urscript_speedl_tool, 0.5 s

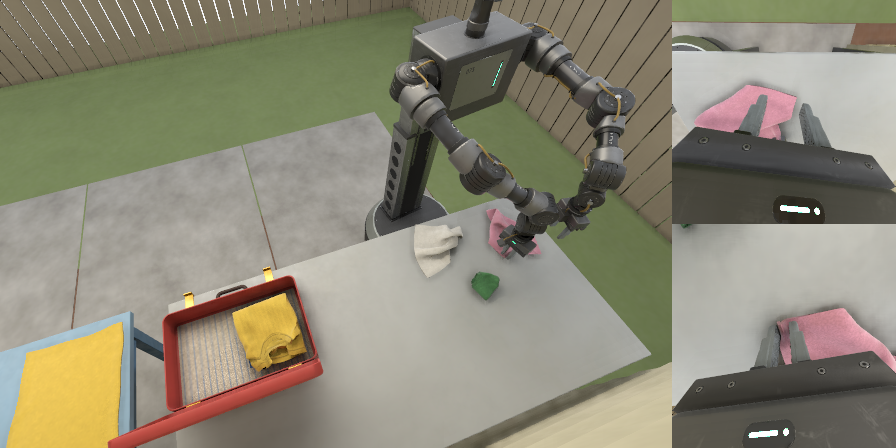R 623 1131 634, 0 100 0, -56 0 83, 16. L 781 1034 677, 0 100 0, 12 0 -99, 46. Base. Camera 1146, -2 82 57, 100 3 0

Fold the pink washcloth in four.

speedl(in_tool([0.001, 0.010, 0.000, 0.00, 0.00, 0.00]), a=5) # right
rq_move(238) # right
speedl(in_tool([0.000, 0.000, 0.000, 0.00, 0.00, 0.00]), a=5) # left
rq_move(149) # left
set_base([0.000, 0.000, 0.000])
